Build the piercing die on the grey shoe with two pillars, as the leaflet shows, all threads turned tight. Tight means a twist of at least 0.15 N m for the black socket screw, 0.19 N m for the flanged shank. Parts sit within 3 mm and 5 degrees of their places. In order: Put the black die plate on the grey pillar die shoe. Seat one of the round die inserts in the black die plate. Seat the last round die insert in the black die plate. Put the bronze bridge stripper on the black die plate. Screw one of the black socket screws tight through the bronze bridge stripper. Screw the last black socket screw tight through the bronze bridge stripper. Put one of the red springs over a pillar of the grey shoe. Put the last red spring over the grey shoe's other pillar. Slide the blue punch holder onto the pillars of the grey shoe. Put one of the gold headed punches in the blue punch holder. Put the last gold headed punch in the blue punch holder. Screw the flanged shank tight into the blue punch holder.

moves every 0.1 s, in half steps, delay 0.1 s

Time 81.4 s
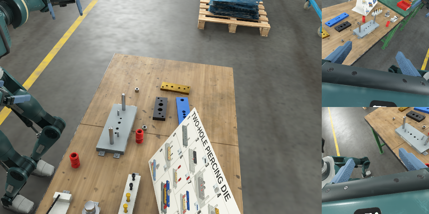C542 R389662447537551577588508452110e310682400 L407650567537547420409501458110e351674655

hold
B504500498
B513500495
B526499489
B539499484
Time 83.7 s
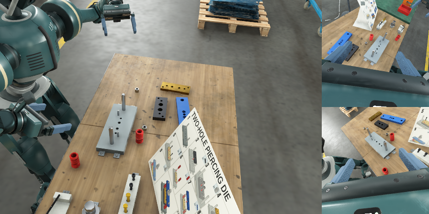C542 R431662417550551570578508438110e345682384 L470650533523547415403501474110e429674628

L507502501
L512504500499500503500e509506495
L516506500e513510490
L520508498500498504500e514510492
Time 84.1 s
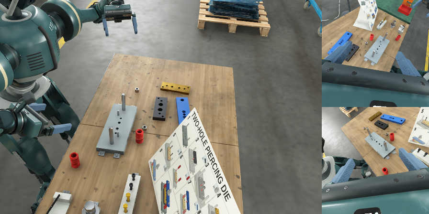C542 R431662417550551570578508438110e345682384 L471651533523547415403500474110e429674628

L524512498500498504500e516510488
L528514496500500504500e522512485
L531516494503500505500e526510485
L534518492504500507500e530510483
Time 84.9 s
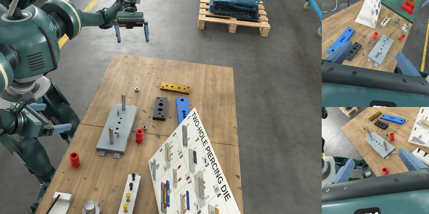C542 R431662417550551570578508438110e345682384 L484658529519552417404493474110e440679621

L535532476512502505500e539498475
L532534475514504504500e538496474
L533534477515504503500
L531534478518502503500
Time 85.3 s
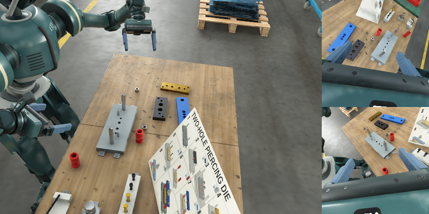C542 R431662417550551570578508438110e345682384 L492665524514560421403491476110e449678615

L528534480520502503500e536482477
L526532481519502501500e531478482
L526530485518502499500e529480481
L524526489518502499500e525480483
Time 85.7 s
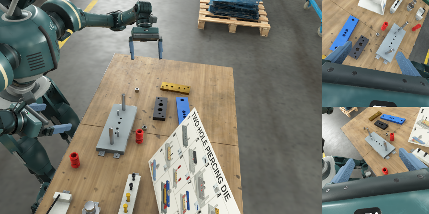C542 R431662417550551570578508438110e345682384 L498673519511571430403493477110e457675610

L523522492520500498500e523480484
L520520495517500497500e521480484
L517518497514500497500e515484489
L513512499511500499500e511488491
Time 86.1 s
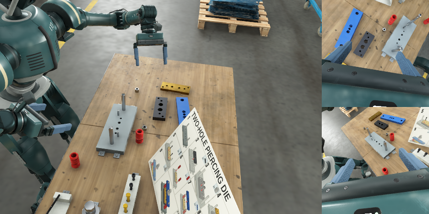C542 R431662417550551570578508438110e345682384 L504678517512580441403497477110e462671606

L511508499509500500500e511486491
L507506501506500499500
L503504501
hold
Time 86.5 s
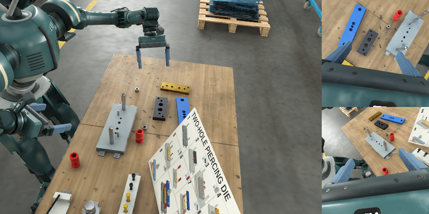C542 R431662417550551570578508438110e345682384 L506680517512584447403500477110e465668604

L500500500
hold
hold
R515510498491508508460
R534520495481516515460
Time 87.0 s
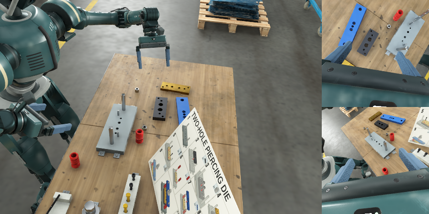C542 R431663417550552569578508438110e345682384 L506680517513584447403500477110e465668604

R554532490476520518460e534462478
R571540487474522519460e572490484
R583544487474522519460e591500490
R596550487474522519460e607506499
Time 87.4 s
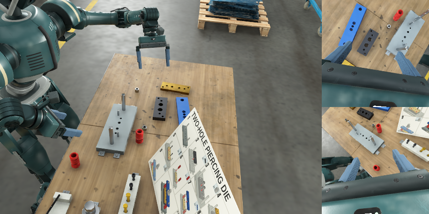C542 R444670415550570550566506425077e353675380 L506680517513584447403500477110e464668604

R594548488473522518460
R576538491480516514463
R547524494488510507500
R521512497493506504500
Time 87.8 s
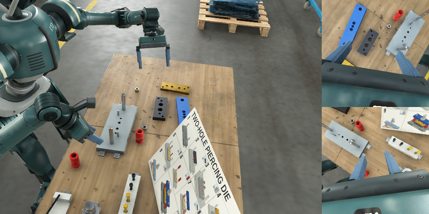C542 R462679412546583531555501417041e375676381 L506680517513584447403500477110e465668604

R504502500498502501500 L500500500
R500500500
hold
hold
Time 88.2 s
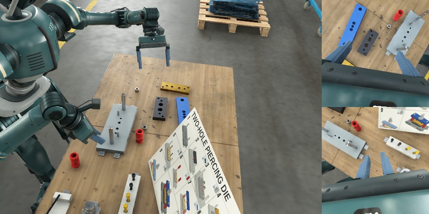C542 R464680412546584529554500416026e378676381 L506680517513584447403500477110e465668604

L509520495503504501464
L517540490505508501500
L523562484510516501500
L526580481512522500500
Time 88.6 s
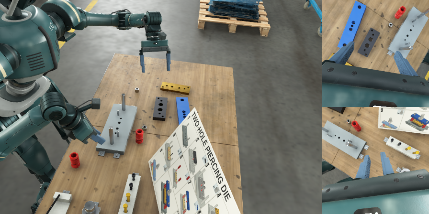C542 R464680412546584529554500416026e378676381 L509686516510585449402500481095e465670602

L527590478514528501500
L525596479514530501500
L517588481513524499500
L510580485511518499500
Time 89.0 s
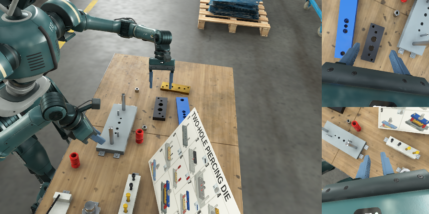C542 R464680412546584529554500416026e378676381 L514707511499590457400500502074e469675593

L506560490506512499500
L503540494
L500518496
L499506498
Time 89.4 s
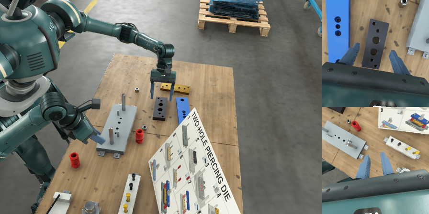C542 R464680412546584529554500416026e378676381 L515718509496592461400500509074e470679588

hold
hold
L499516498
L499534494
L498540492
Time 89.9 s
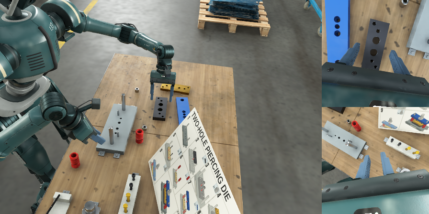C542 R464680412546584529554500416026e378676381 L515720509497592461400500509074e470680588

L500538491
L501532493
L500522496
L499512498
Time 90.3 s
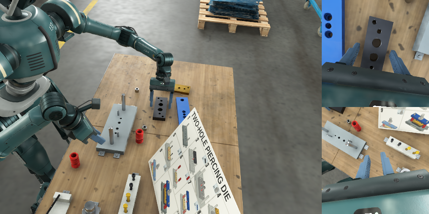C542 R464680412546584529554500416026e378676382 L515728507497592461400500509074e469683586

hold
hold
hold
L500500500501498502460
L500500500501498502460
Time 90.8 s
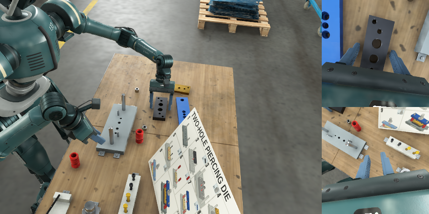C542 R464680412546584529554500416026e378676382 L515730507497592461400500509074e469684586

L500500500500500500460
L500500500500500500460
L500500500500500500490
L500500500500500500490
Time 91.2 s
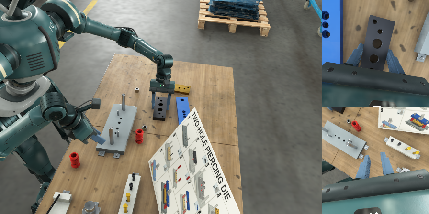C542 R464680412546584529554500416026e378676381 L515730507496592461400500508056e469684586

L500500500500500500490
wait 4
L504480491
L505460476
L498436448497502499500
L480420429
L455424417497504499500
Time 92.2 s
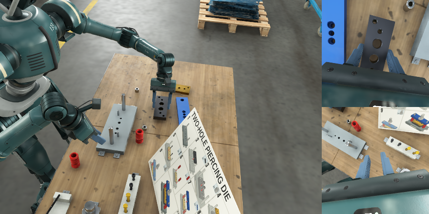C542 R464680412546584529554500416026e378676382 L515724501496592462400499509056e471682581

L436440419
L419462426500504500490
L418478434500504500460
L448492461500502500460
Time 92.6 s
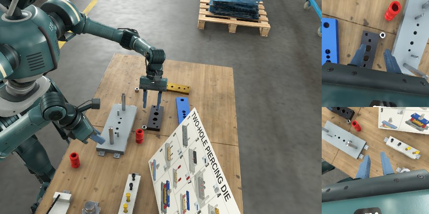C542 R464680412546584529554500416026e378676382 L502710483495592461401500511045e475679571

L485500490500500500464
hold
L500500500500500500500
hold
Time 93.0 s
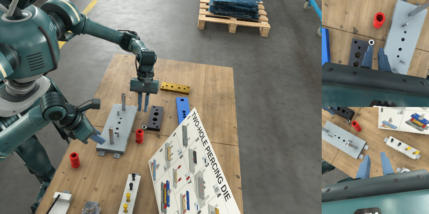C542 R464680412546584529554500416026e378676382 L496709478495592461401500512009e475680568

L500496500500500500540
L505482504500500500540
L512472514500500500540
L530488533500500500540
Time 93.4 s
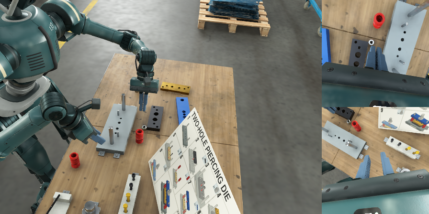C542 R464680412546584529554500416026e378676381 L496707479495592461401500512007e476679568

L550516552500500500540
L556544558500500500540
L553556553500500500540
L533554530
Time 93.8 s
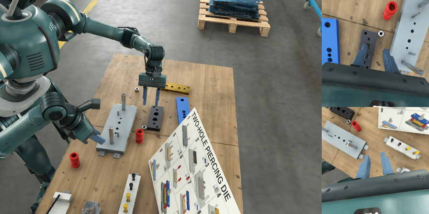C542 R464680412546584529554500416026e378676381 L505709488496592461401500512040e475678575

L514542508
L502524499
L499508498500500500500
hold
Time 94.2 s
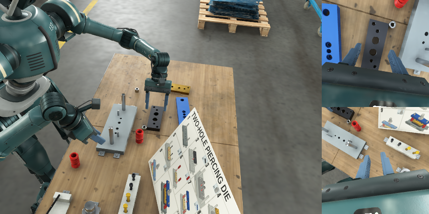C542 R464680412546584529554500416026e378676381 L510719492495592461401500512072e473681577

L500500500
L500502500
L501518497
L501534495
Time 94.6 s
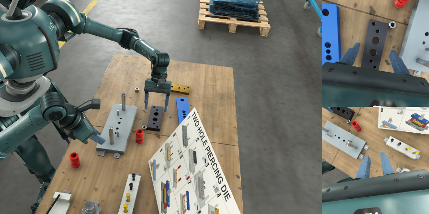C542 R464680412546584529554500416026e378676381 L510719492495592461401500512074e473681577

L501540493
L501536493
L501530493500500500500
L500524496
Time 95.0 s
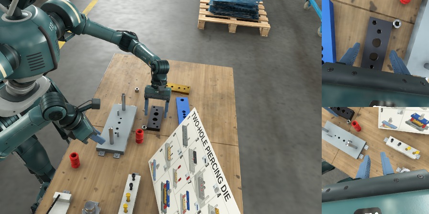C542 R464680412546584529554500416026e378676381 L510728490495592461401500512074e472684575

L499512498
hold
hold
L500500500500500500460
L500500500500500500460
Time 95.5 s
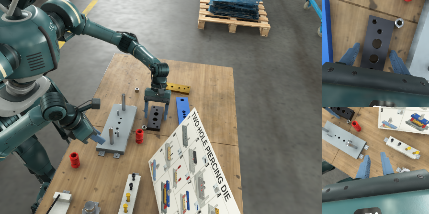C542 R464680412546584529554500416026e378676382 L510730490495592461401500512074e472685575

L500500500500500500460
L500500500500500500460
L500500500500500500460
L500500500500500500490
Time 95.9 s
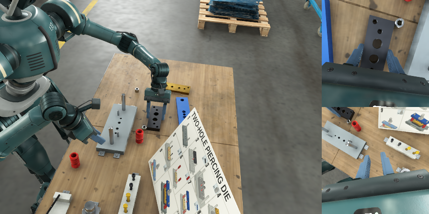C542 R464680412546584529554500416026e378676382 L510730490495592461401500512056e472685575

L500500500500500500490
L500500500500500500490
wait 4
L500476500
L500450500
L502416496
L499396498
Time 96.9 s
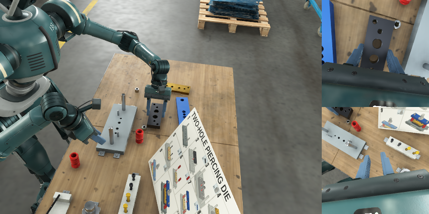C542 R464680412546584529554500416026e378676382 L510724490495592462401499512056e472684575

L499402498
L494420497
L471436486
L447436475
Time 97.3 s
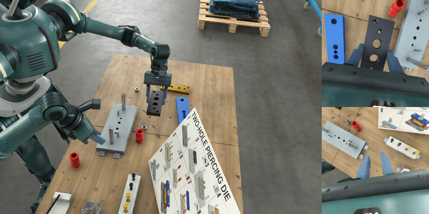C542 R464680412546584529554500416026e378676382 L508706490495592461401500512056e476676574

L423442466
L408448460498502501500
L398464459
L399480456e500514463
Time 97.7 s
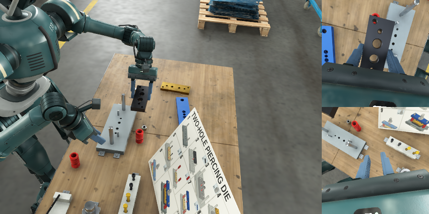C542 R464680412546584529554500416026e378676382 L491695482495592461401500513056e477674571

L408508460500502500500e495526464
L424534467e492530477
L450562480498502501500e485536495
L476574491e483538510
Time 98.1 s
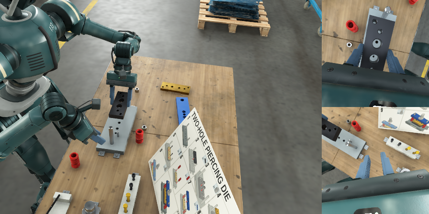C542 R464680412546584529554500416026e378676382 L472700473495592461401500513056e476679564

L493568499
L498546501
L501520502
hold
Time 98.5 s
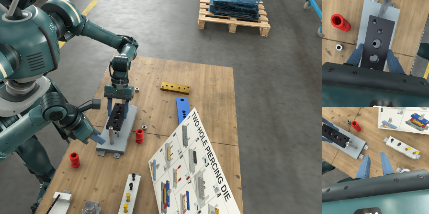C542 R464680412546584529554500416026e378676382 L470714473494592461401499514056e473686566

hold
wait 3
L498498501
L498502501
L498506501
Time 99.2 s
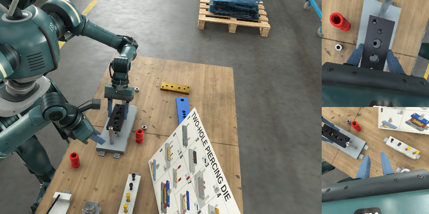C542 R464680412546584529554500416026e378676382 L470715473494592461401500514056e473686566

L500506500
L498506501
L498504501
L501504502
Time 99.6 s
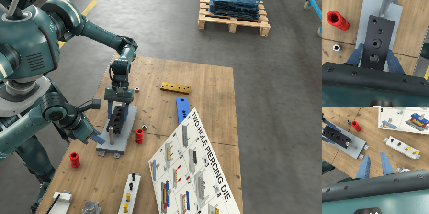C542 R464680412546584529554500416026e378676382 L470718473494592461401500514056e472687566

L498508501
L500506500
L498502501
L498504501
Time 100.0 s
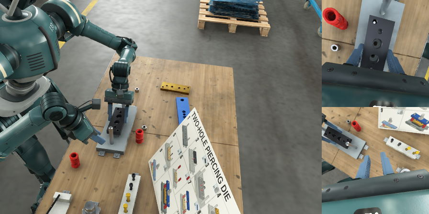C542 R464680412546584529554500416026e378676382 L470720473494592461401500514056e471688567

L500506500
L500506500
L498504501
L498504501
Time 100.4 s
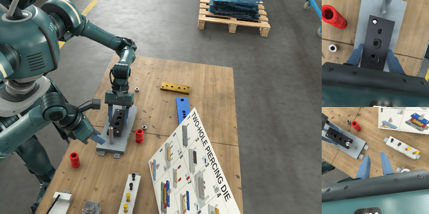C542 R464680412546584529554500416026e378676382 L470722473494592461401499514056e471689567

L498504501
L500504500
L500504500
L498500501
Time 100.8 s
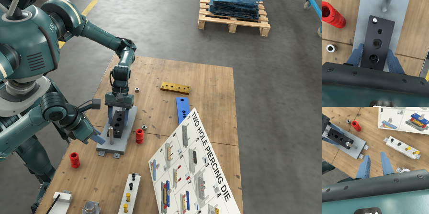C542 R464680412546584529554500416026e378676382 L470725473494592461401500514056e470690568

hold
hold
hold
L499502498500500500516
L499500498
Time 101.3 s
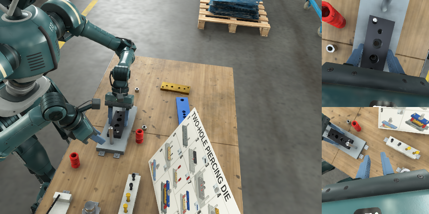C542 R464680412546584529554500416026e378676381 L470725473494592461401500514056e470690568

L500498500
L501494502
L501478502
L505458501500498500500
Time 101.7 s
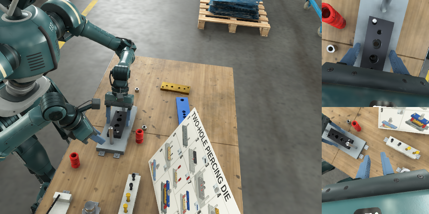C542 R464680412546584529554500416026e378676381 L470724473494592461401500514072e470690567

L525450504497484499500
L550454506496470500500
L574466509496458500500
L588480510493450499500
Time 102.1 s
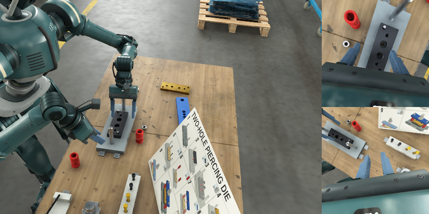C542 R464680412546584529554500416026e378676381 L478713474501591458400500498072e472686568

L590496509495452499500
L579512506495460499500
L552524498496474498500
L523530496499488498500
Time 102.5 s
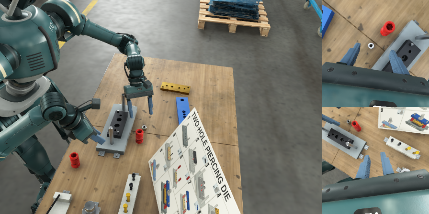C542 R464680412546584529554500416026e378676382 L496714475515589457406500465072e473685570

L505520497
hold
hold
L500500500
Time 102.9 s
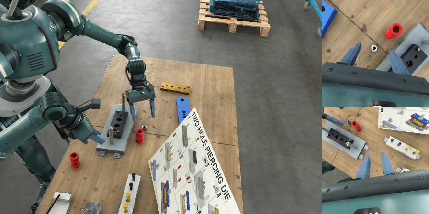C542 R464680412546584529554500416026e378676381 L497717475517589458407500462072e472687569

L500500500500500500462
hold
hold
hold
hold
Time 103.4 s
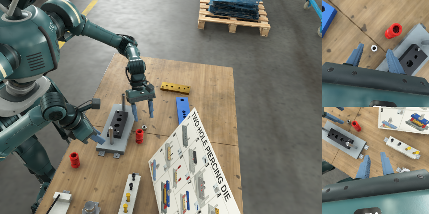C542 R464680412546584529554500416026e378676382 L497717475517589458407500462052e472687569

hold
hold
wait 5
L500504500
L501518497
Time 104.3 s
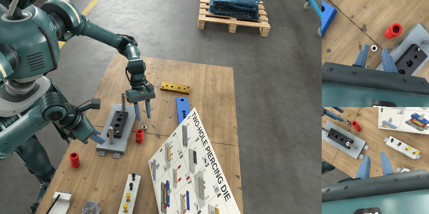C542 R464680412546584529554500416026e378676382 L497717475517589458407500462034e472687569

L503534494
L502540492
L502538492
L502530492
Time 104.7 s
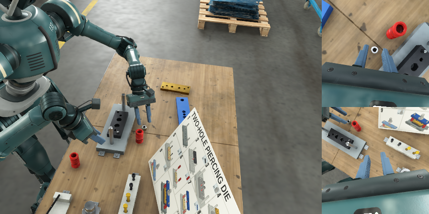C542 R464680412546584529554500416026e378676382 L498723474517589458407500462034e471689568

L501522495
L502512499
hold
L500500500
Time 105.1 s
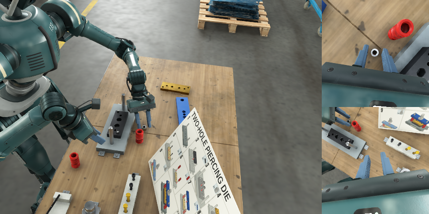C542 R464680412546584529554500416026e378676381 L498728472517589458407500463034e470691568

hold
L500500500501500502466
L500498500
L500496500
hold
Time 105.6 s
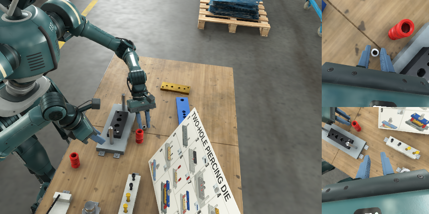C542 R464680412546584529554500416026e378676382 L498728472517589458407500462020e470690567

hold
hold
L498480501
L493458499
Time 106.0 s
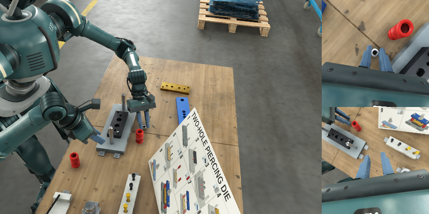C542 R464680412546584529554500416026e378676382 L498728473516589458407500462019e470690567

L472444495
L446442490
L423450486
L412466483
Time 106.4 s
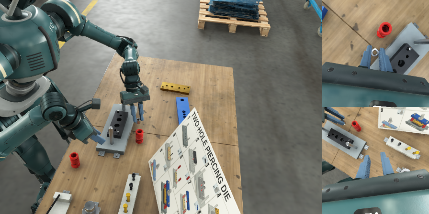C542 R464680412546584529554500416026e378676382 L490715471517589458407500462019e472687566

L413488485500500500500
L426506487
L448518490
L476524495
